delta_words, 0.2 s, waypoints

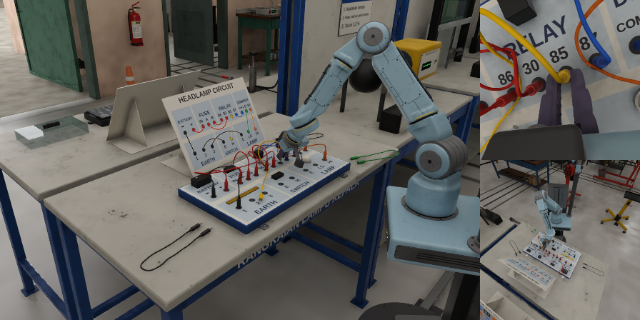R 150 630 1352, -32 83 46, 83 1 56, 10. Base. Camera 666, 0 43 90, 100 0 0

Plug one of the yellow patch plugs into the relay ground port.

R down 6 close 10 B500500500
